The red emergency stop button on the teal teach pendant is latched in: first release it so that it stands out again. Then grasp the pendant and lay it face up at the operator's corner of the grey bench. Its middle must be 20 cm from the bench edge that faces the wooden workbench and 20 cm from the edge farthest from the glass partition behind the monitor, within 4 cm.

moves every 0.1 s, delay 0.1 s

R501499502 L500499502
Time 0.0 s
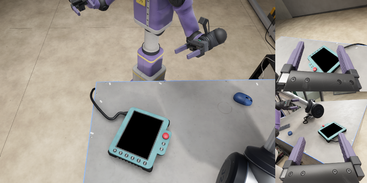C554 R443629457557507418418508443068e449660525 L544634391413507450457541580068e576667456

R500502502 L500502501
R500508501e495504508 L501508501e506506502
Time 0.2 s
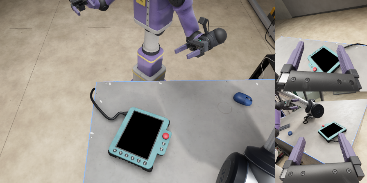C554 R443629457557507418418508443068e449660525 L544635391413507450457541580068e576667456

R501516501e492510512 L501515502e510513503
R501522502e494515511 L500521502e508518504
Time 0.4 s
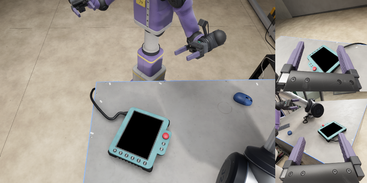C554 R443631457557507418418508443068e449660527 L544636391414507450457541580068e576668457

R500525502e496517510 L500526501e505519505
R500524501e497517507 L500524501e504519504
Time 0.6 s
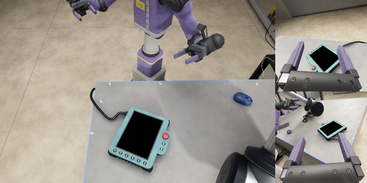C554 R443638457557507418418508443068e448664530 L544643391414507450457541580068e578672458

R500520501e497517505 L500520502e503518501
R500519502e496516504 L501519502e503518501
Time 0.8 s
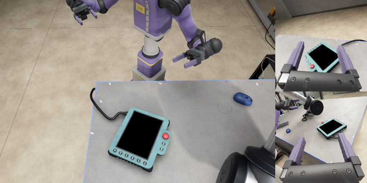C554 R443643457557507418418508443068e447668532 L543648391413507450457541580068e579677460

R501519502e496516504 L501518501e504517500
R501519501e496516504 L501518501e504517500
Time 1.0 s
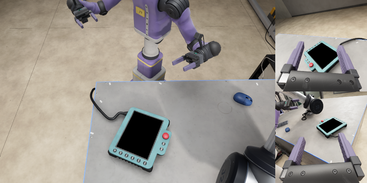C554 R443648457557507418418509443068e446672533 L544653391413507450457541580068e580681460

R501518501e496515504 L501518501e505517501
R500512502e494513504 L500513501e506515499
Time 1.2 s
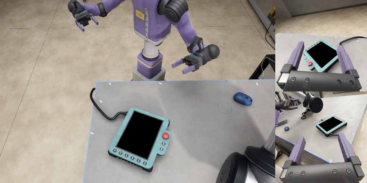C554 R443652457557507418418509443068e445675534 L544657391414507450457541580068e581685460

R500505502e494506503 L500505502e506508498
Re497500501 Le503501500
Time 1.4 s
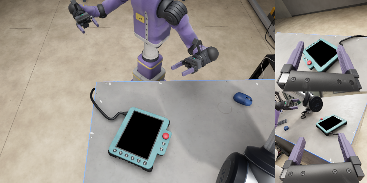C554 R443654457557507418418508443068e444679535 L544659391414507450457541580068e582688460

hold
L501500501
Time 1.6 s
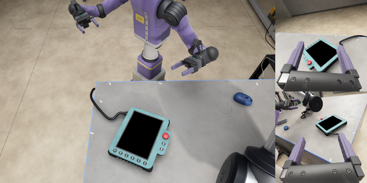C554 R443654457557507418418508443068e443679536 L544659391413507450457541580068e583689460

R501500501
L500501500
L497508494502499499500
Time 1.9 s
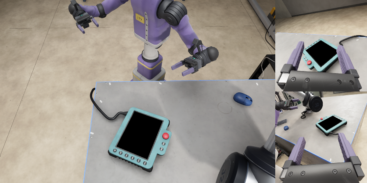C554 R443654457557507418418508443068e444678536 L544659391413507450457541580068e583688461

L494518486504497498493
L491528477506495497500
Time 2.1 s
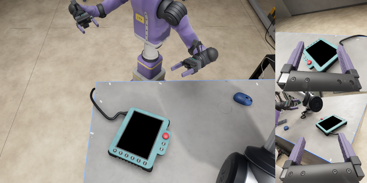C554 R443654457557507418418508443068e444679536 L543661390414508450457540581068e583688460

L489535470509493495491
L489539467511492494500
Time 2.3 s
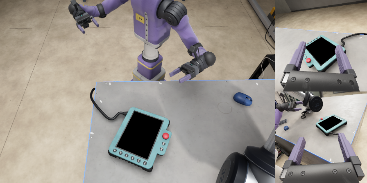C554 R443654457557507418418508443068e444679536 L541667385416512447455538581061e582689458

L491540466512491494497
L493537467513490493500
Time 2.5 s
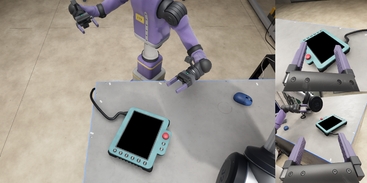C554 R443654457557507418418508443068e444679536 L538676377420520444452533581056e581688455

L495533469514489492497
L497529472514489492500
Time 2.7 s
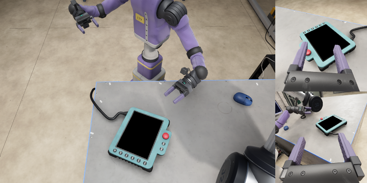C554 R443654457557507418418508443068e444679536 L536684369425530441448527581053e580688450

L499526474514490493500
L500523477515490493500
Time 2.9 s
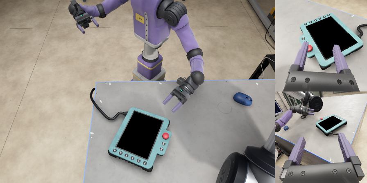C554 R443654457557507418418508443068e444679536 L535691362432540439443522579050e578686445

L501519478515489493497
L503518479514489492500
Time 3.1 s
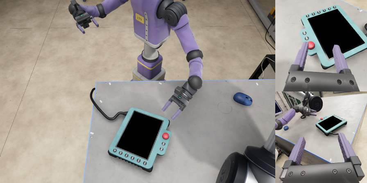C554 R443654457557507418418508443068e444679536 L535697357438550440438516577050e577684439

L503517481513490492500
L503514484511491494500
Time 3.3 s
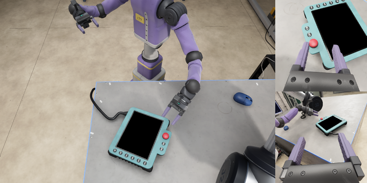C554 R443654457557507418418508443068e444679536 L535701351446560441433511573047e574681434

L502510488509493495500
L501505494505496497500
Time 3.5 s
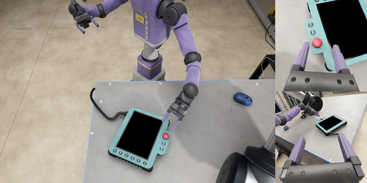C554 R443654457557507418418508443068e444679536 L536705347453568444429508569047e571679429

hold
L501499502500499500500
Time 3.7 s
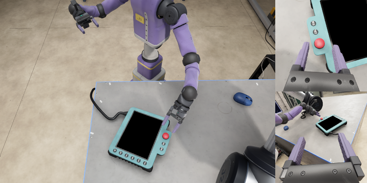C554 R443654457557507418418508443068e444679536 L536706345456571445426507567047e569677427

hold
hold
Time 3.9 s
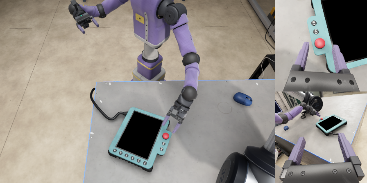C554 R443654457557507418418508443068e444679536 L536706345457572445426507567047e569677427

hold
hold
L500498503
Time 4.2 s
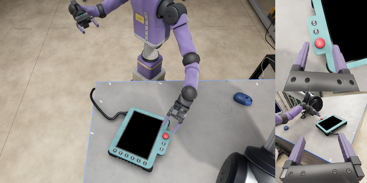C554 R443654457557507418418508443068e444679536 L536706345457572445426507567047e569677427

L500498504
hold
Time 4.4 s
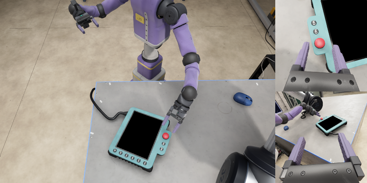C554 R443654457557507418418508443068e444679536 L536706346457571445426507567047e569677427

L500499502
hold
hold
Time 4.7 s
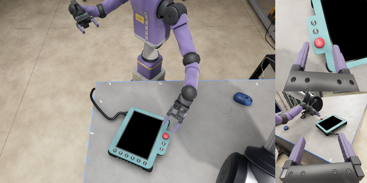C554 R443654457557507418418508443068e444679536 L536706346457572445426507567047e569677427

L498507498500500500497
L496516494500500500496
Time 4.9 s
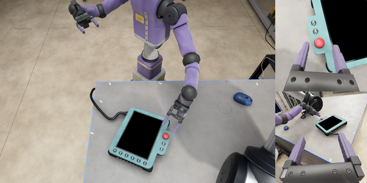C554 R443654457557507418418508443068e444679536 L536706346457572445426507567047e569677427

L495519491
L495520492
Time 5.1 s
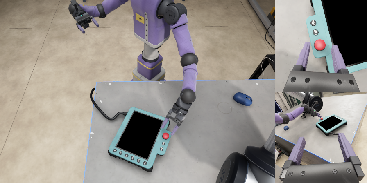C554 R443654457557507418418508443068e444679536 L535710344457572445426506567043e566677426

L497517496
L499512499
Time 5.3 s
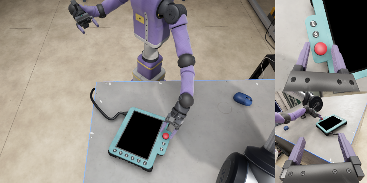C554 R443654457557507418418508443068e444679536 L534716341457572445426506567043e562677424

L500506501
hold
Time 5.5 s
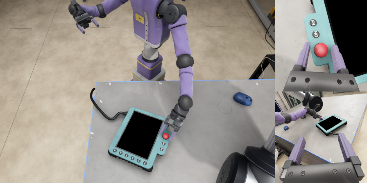C554 R443654457557507418418508443068e444679536 L534718341457572445426506567043e560677423

hold
L500498502500500500460
L500498502500500500460
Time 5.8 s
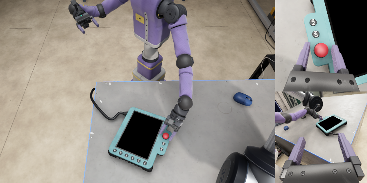C554 R443654457557507418418508443068e444679536 L534718341457572445426507567043e560676423

L500499502500500500460
L501499502500500500469
